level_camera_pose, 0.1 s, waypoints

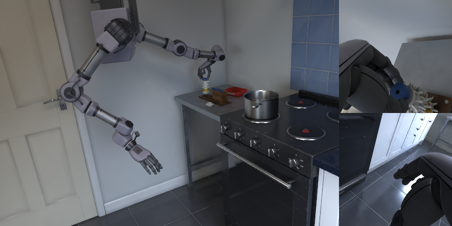R -164 719 1264, 31 95 10, 68 -15 -72, 96, tips 15 -12 123, 26 105 124, 5 106 125, -16 106 122, -40 102 103. L 216 475 2066, 0 100 0, 94 0 -35, 20, tips 15 -26 124, 22 -63 125, 5 -61 125, -12 -43 56, -28 -40 51. Camera 1476, -3 33 94, 99 10 0
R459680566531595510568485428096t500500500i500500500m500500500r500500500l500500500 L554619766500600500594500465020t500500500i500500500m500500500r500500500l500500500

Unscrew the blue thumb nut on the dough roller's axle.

L554619767500600500586500449023t500501500i500499500m500499500r500501501l500501501
